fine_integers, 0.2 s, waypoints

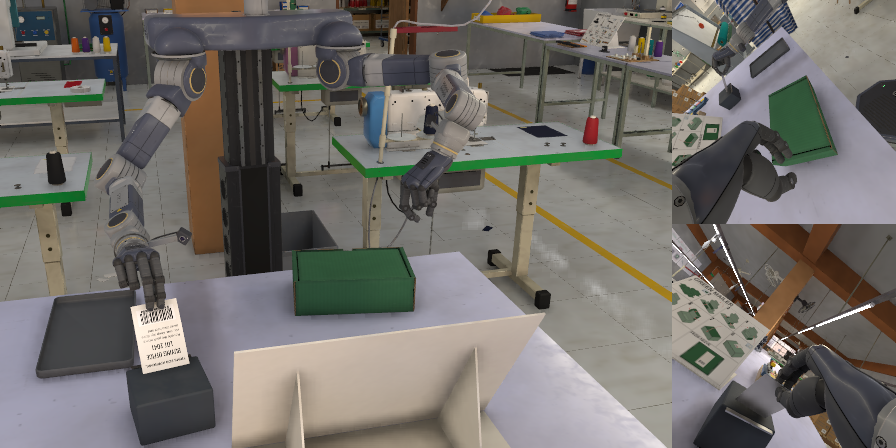R 758 -384 161, 77 1 -64, 64 1 77, 0, tips 16 44 122, 23 55 124, 6 55 123, -10 43 56, -22 42 51. L 577 210 186, 0 14 -99, -3 99 14, 20, tips 15 -29 124, 23 -64 125, 6 -64 125, -10 -40 66, -21 -39 60. Base. Camera 1885 -482 732, -87 33 -36, 35 94 0
75845,-38412,16054,16924,17161,8012,0,1586,4364,12180,2344,5546,12415,571,5508,12339,-1012,4272,5579,-2194,4190,5081,57731,20990,18575,-467,31309,2196,1995,1504,-2910,12427,2332,-6400,12503,627,-6411,12487,-968,-3999,6602,-2147,-3899,5978,0,0,0

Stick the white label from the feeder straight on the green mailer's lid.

74326,-36771,19054,16938,17148,7945,0,1597,4832,11990,2236,5289,12297,556,5214,12199,-1032,4296,5552,-2123,4104,5150,57809,20994,18520,-464,31310,2186,1992,1509,-2909,12385,2332,-6421,12508,653,-6483,12479,-1048,-4007,6563,-2048,-3901,5929,76,-29,-5
